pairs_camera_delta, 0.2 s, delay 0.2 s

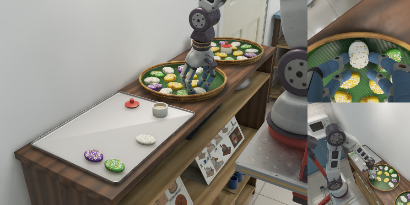R 149 -56 1212, -3 82 57, -90 23 -38, 31, tips 18 -23 146, 18 24 146, -18 22 146, -18 -22 146. Camera 544, -3 -89 -46

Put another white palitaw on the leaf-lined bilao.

position x=+0 y=+3 z=+2 grip=-3 thumb thumb_x=+0 thumb_y=+1 thumb_z=+0 index index_x=+0 index_y=-2 index_z=-1 middle middle_x=+0 middle_y=+1 middle_z=+0 ring ring_x=+0 ring_y=-1 ring_z=+0
